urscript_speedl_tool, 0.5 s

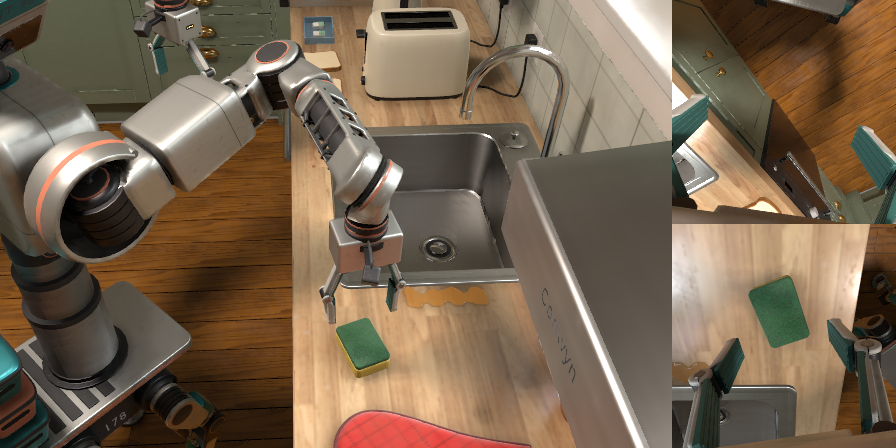R 42 839 712, -1 100 0, -97 -1 -26, 92. L -317 739 1232, 0 100 0, -74 0 67, 144. Camera 962, 0 68 74, 100 0 0

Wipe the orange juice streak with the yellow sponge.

speedl(in_tool([0.000, -0.002, 0.009, 0.00, 0.00, -0.07]), a=5) # right
rq_move(92) # right
speedl(in_tool([0.000, 0.000, 0.000, 0.00, 0.00, 0.00]), a=5) # left
rq_move(0) # left
